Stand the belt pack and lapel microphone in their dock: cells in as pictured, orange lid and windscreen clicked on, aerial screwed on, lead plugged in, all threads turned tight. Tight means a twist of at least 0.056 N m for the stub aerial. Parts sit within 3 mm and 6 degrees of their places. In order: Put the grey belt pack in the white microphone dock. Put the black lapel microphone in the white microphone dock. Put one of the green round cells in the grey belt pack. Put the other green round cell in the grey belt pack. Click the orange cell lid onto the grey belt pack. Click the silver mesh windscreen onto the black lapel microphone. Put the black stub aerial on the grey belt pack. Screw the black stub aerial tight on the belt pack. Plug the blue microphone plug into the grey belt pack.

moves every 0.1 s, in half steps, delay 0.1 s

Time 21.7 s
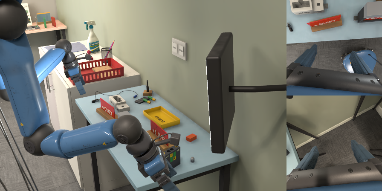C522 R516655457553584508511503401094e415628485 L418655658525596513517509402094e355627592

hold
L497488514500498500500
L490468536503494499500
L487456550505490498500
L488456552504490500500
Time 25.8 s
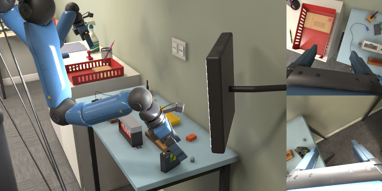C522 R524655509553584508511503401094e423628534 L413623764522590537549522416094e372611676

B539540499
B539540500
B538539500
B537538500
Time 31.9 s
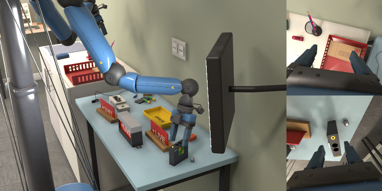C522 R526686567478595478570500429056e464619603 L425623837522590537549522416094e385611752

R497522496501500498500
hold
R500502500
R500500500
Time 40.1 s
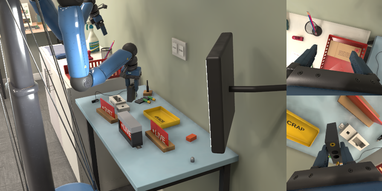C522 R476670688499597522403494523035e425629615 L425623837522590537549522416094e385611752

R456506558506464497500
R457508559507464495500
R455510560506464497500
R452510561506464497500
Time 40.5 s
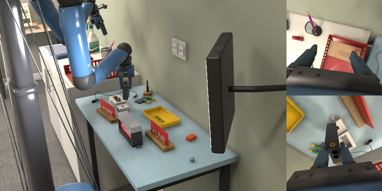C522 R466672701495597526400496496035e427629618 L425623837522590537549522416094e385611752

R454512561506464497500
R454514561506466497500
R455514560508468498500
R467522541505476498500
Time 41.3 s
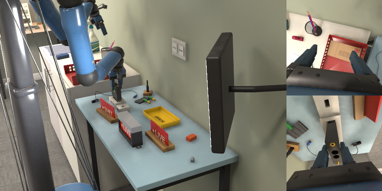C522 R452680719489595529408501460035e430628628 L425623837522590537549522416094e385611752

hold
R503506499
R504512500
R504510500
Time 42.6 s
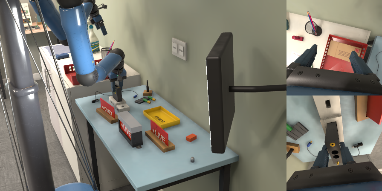C522 R453682719489595529408502460035e430628628 L425623837522590537549522416094e385611752

hold
hold
hold
hold
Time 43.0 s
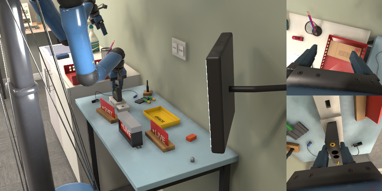C522 R453681719489595529408501460035e430628628 L425623837522590537549522416094e385611752

R500502500500502500500
R500504500
R498508499
R498508499
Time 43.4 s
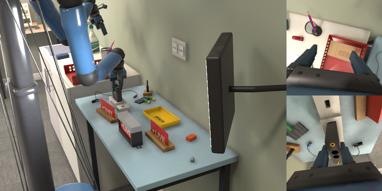C522 R453682719489595529408501461035e430628628 L425623837522590537549522416094e385611752

R499508497
hold
R500500500
hold
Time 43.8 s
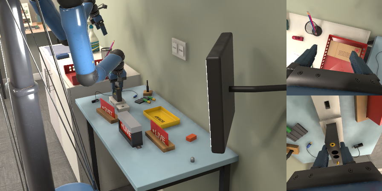C522 R453684719489595529408502461035e430628627 L425623837522590537549522416094e385611752

hold
R500512500
R500524500
R501530498
R500526500500500500515
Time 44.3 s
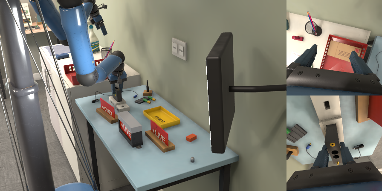C522 R453686719489595529408501461035e430628628 L425623837522590537549522416094e385611752

R500516500
hold
hold
R499500497
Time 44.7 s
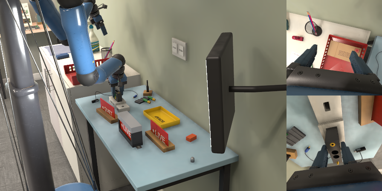C522 R453690719489595529408501461046e430628628 L425623837522590537549522416094e385611752

hold
hold
hold
R502476496
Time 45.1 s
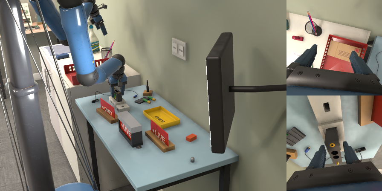C522 R453690719489595529408501461050e430628628 L425623837522590537549522416094e385611752

R503450490
R506440485
R510442481500502500500
R518452471500508500500
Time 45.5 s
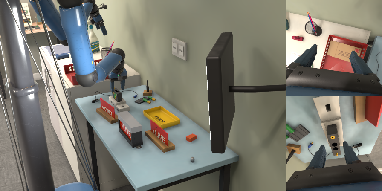C522 R454680717489595529408501461050e430628626 L425623837522590537549522416094e385611752

R527462462500512500500
R532468456500512500500
R533474454500514500500
R533478454500514500500
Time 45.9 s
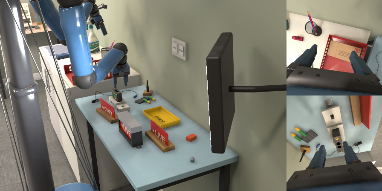C522 R460672708492595531405502469050e428628621 L425623837522590537549522416094e385611752

R533482452498514499500
R531488455498514499500
R527492462500512500500
R517496477
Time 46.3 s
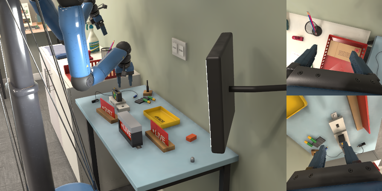C522 R467668698495595531402502480050e426629616 L425623837522590537549522416094e385611752

R506498492500502500500
hold
hold
hold
R498502499
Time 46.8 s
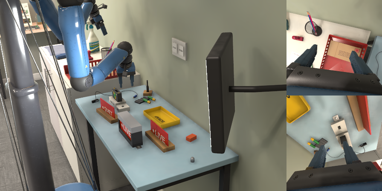C522 R469668697496595531402502481050e425629615 L425623837522590537549522416094e385611752

R498510499e500510500 L500508500e500510500
R500524500e500524500 L500524500e500526500
R500538500e500538500 L500540500e499538497
R500548500e498542499 L500550500e497544496
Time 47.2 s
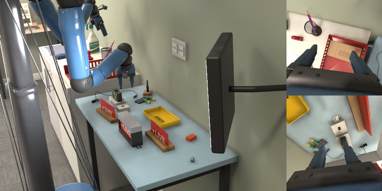C522 R469671696496595531402502481050e425631615 L425625837522590537549522416094e385613752

R500550500e498542499 L500550500e497544496
R500544500e500540500 L500544500e499542497
R500538500e500540500 L498538499e500540500
R500536500e500540500 L499536497e500540500
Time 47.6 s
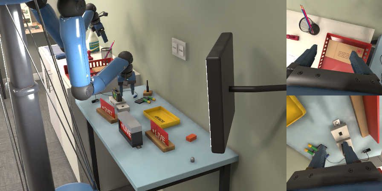C522 R469681697495595531402501481050e425640615 L425636837522590537549522416094e384623752

R500534500e502540501 L500532500e501538503
R500522500e501536503 L500522500e503532506
R500508500 L500508500
hold
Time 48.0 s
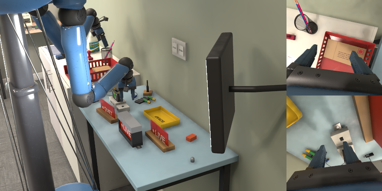C522 R469688697496595531402502481050e425649615 L425643837522590537549522416094e385631752

hold
hold
hold
R495480522496506503496
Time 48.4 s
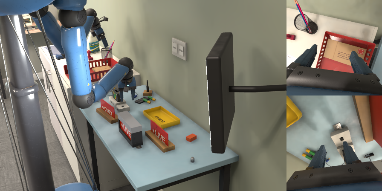C522 R469688697496595531402502481050e425649615 L425643837522590537549522416094e385631752

R492458545492510507500
R488444566490514510500
R484442577487516511500
R479448586486518513500
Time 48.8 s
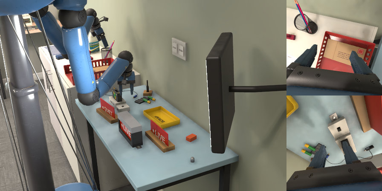C522 R467681705493596527401496488046e431648624 L425643837522590537549522416094e385631752

R477458590485522515500
R477468581484520512500
R479474570485518510500
R477480565485518510500
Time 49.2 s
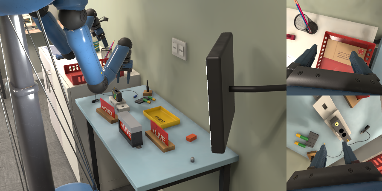C522 R462671724488598517401487504046e439643646 L425643837522590537549522416094e385631752

R475482564484520512500
R473484560483522511500
R468488556481524510500
R463492548481524510500
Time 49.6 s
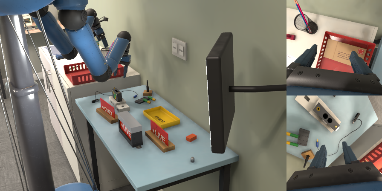C522 R457668738481598507404480521046e442634662 L425643837522590537549522416094e385631752

R461496540479524509500
R456502527477526508500
R454508514477526508500
R451516503477526508500
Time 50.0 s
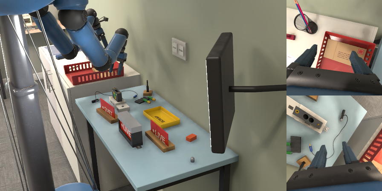C522 R448667747475597495412479543046e442625674 L425643837522590537549522416094e385631752

R447522492477526506500
R449530482477524506500
R450538475478522504500
R452544472478520502500
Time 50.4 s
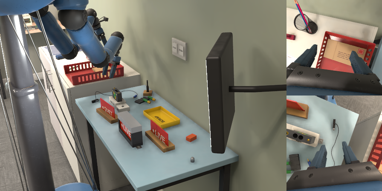C522 R437672745468593483423485562046e439623678 L425643837522590537549522416094e385631752

R456552472480516503500
R461568470481516501500
R463582471483514502500
R470576475486512501500
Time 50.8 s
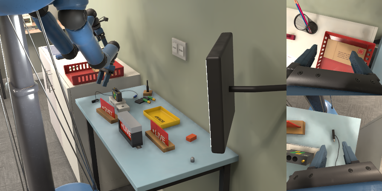C522 R427684739463589473433495574046e435624677 L425643837522590537549522416094e385631752

R478556482491510500500
R487530491
hold
R500500500500500500500
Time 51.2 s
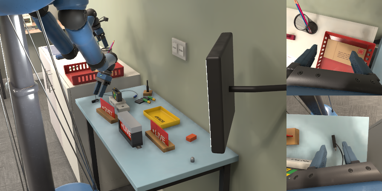C522 R422697735461587469438500578046e434624677 L425643837522590537549522416094e385631752

hold
hold
hold
hold
R497514496
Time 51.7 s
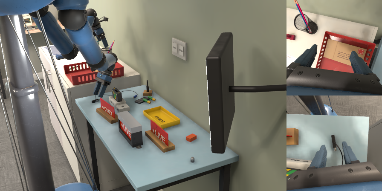C522 R422697735461587469438500578046e434623678 L425643837522590537549522416094e385631752

R494528494
R492528494
R495522497
R497512496
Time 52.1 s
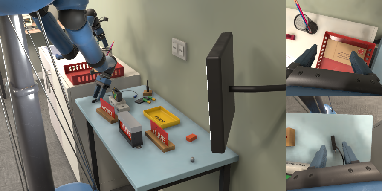C522 R421702734461587469438500578046e434622678 L425643837522590537549522416094e385631752

hold
hold
R500500500500500500460
R500500500500500500460
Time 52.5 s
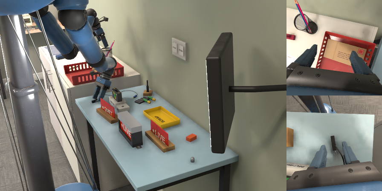C522 R421703734461587469438500578046e434622679 L425643837522590537549522416094e385631752

R500500500500500500460
hold
R500498500500500500465
R500498500
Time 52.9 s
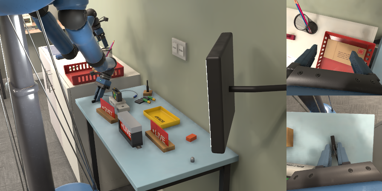C522 R421703734461587469438500578013e434622679 L425643837522590537549522416094e385631752

hold
hold
R500498500
R500484500
R500470500
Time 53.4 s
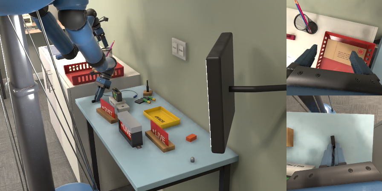C522 R421702734461587469438500578009e434622679 L425643837522590537549522416094e385631752

R498466499
R498468499
R501480498
hold
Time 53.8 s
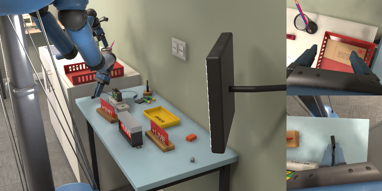C522 R420696734461587469438500578009e433625676 L425643837522590537549522416094e385631752

R500500500
hold
R502498501501498498500
R513490509508488493500
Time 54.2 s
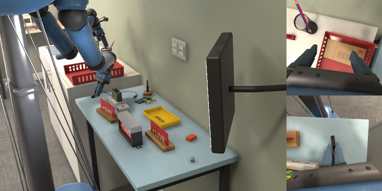C522 R421696734461587469438500578009e433625676 L425643837522590537549522416094e385631752

R528480520514478487500
R534476525516474486500
R534476525517472484500
R536476521517472484500
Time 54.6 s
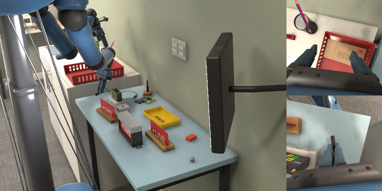C522 R427692739474593473426499567009e433625676 L425643837522590537549522416094e385631752

R537478520517472484500
R539480516518470487500
R540482514519470490500
R542484511519470490500
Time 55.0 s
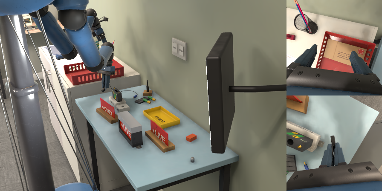C522 R435687743489598482413499549009e432626674 L425643837522590537549522416094e385631752

R543484509518470492500
R541486504520472492500
R542488502520472492500
R541492495521470495500
